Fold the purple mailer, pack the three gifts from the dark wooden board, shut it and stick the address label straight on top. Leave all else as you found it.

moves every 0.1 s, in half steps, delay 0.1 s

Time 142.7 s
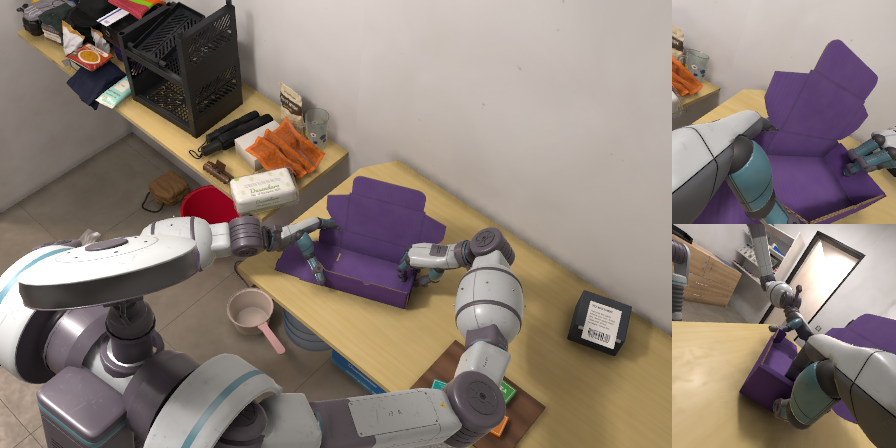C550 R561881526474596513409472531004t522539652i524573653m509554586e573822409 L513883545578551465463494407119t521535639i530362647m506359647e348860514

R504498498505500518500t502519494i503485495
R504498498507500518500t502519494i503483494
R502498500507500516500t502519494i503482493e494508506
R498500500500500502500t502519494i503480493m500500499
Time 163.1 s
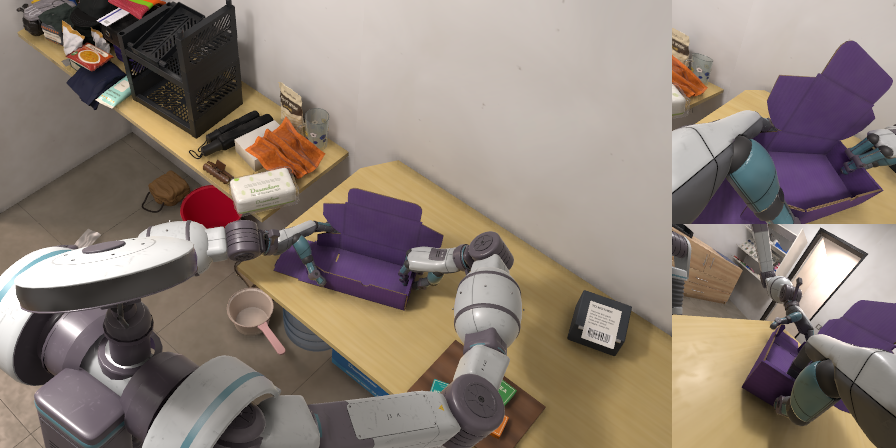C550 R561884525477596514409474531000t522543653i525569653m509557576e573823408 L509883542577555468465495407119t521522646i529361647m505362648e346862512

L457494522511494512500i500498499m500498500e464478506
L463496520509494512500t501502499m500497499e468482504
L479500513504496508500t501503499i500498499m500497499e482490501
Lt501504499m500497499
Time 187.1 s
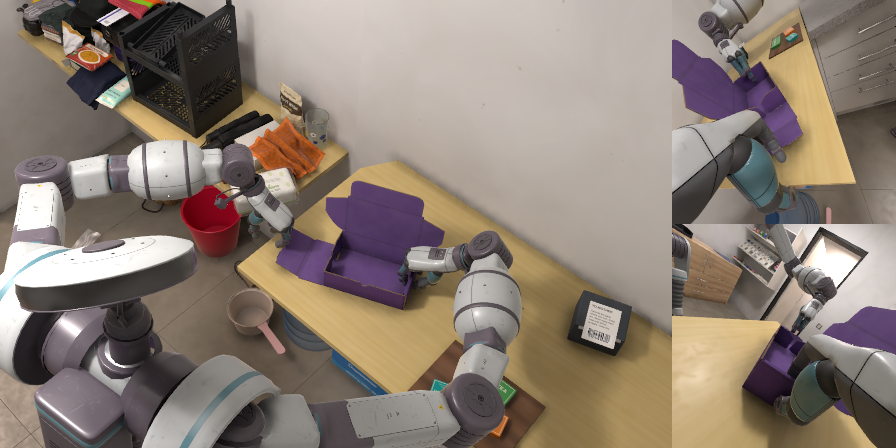C550 R561884526478596514409474532000t522543653i525569653m509557576e573823408 L469884557487599508406485532027t522479653i523418653m509446593e345818540

L532492490489502471500i497479502
L526482493486500465500i496471503
L526482493486500463500i495466504
L526486493486502463500i495462503
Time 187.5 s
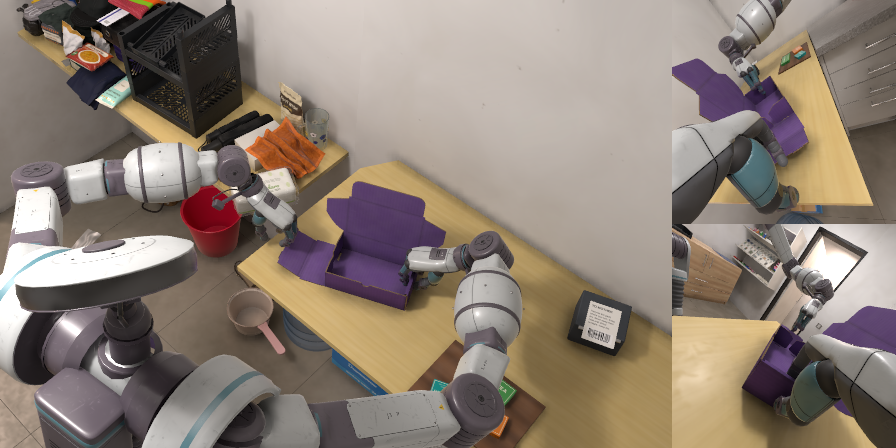C550 R561884525477597513409474532000t521542653i525568653m509557576e573823408 L474882556503600502406503533023t522479653i524425651m509446593e342821538

L526494493486502463500i494459502
L528502495486500463500i495459500
L526504499488498465500i498481498e485542475
L518492501490498468500i500497500e487534477
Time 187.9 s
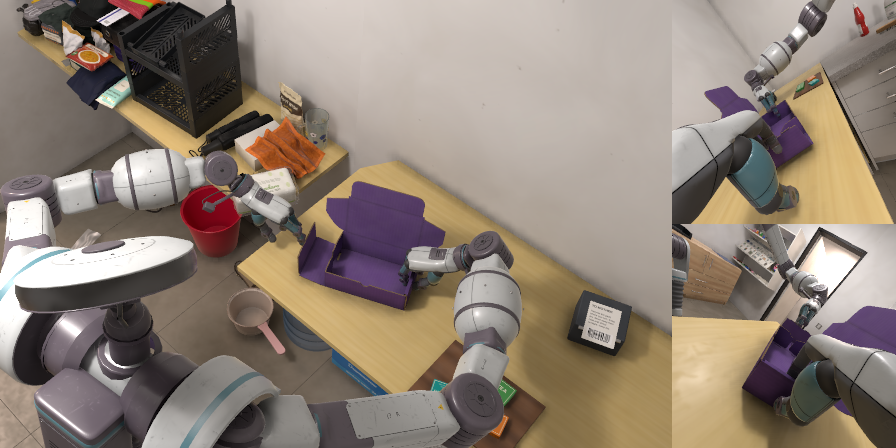C550 R561884525477596513409474532000t521542653i525568653m509557576e573823408 L479879553530595492411531533042t522479653i519387654m508446593e336828533

L512494499491500472500i500504501e493538476
L512498501491500472500i501508501e499544474
L516502501491500474500i501510501
L526494497493500480500i501511500
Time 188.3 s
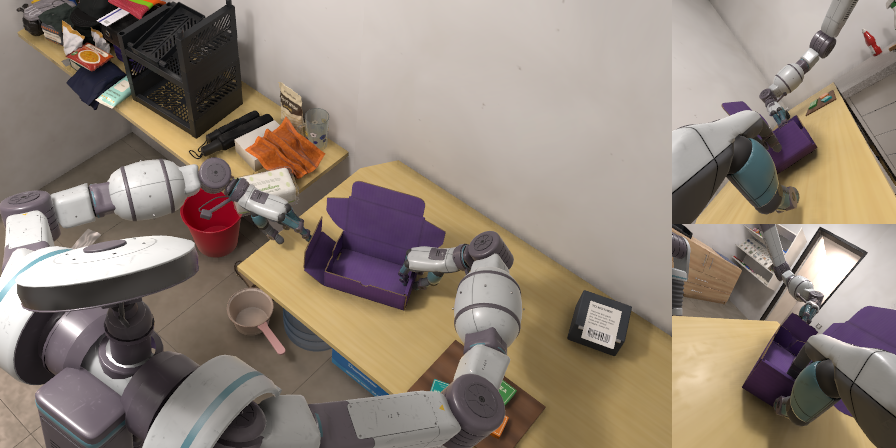C550 R561884525477596513409474532000t521542653i525568653m509557576e573823408 L483876552549586486419551530041t522479653i519389655m508446593e335836528

L540488490495500488500i501509500
L551490486496500490500i501507500
L557498483495500488500i501505500
L559506483495500488500i500503500e542534492
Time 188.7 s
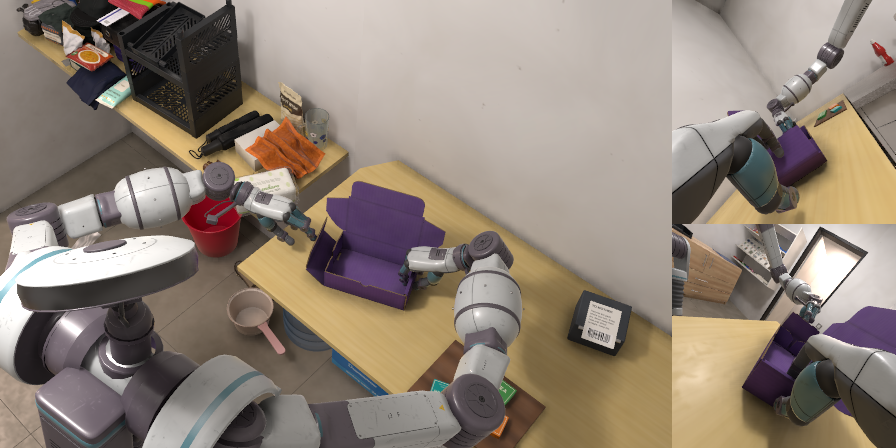C550 R561884525477596513409474532000t521542653i525568653m509557576e573823408 L490873550559579483426561528034t522479653i521403655m508446593e339842525

L559506483496500490500i500502500e544530494
L555508483496500490500e542528494
L551514484498500492500e540530492
L545516486500500498500
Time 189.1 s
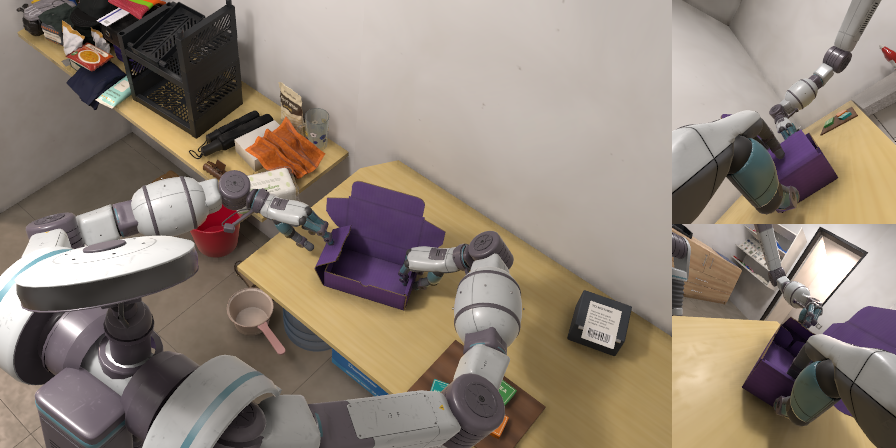C550 R561884525477596513409474532000t521542653i525568653m509557576e573823408 L502873546565573480431568526033t522479653i521405655m508446593e348849524

L543516488500500504500
L543518488502500508500
L545522486504498510500
L532518490502498508500
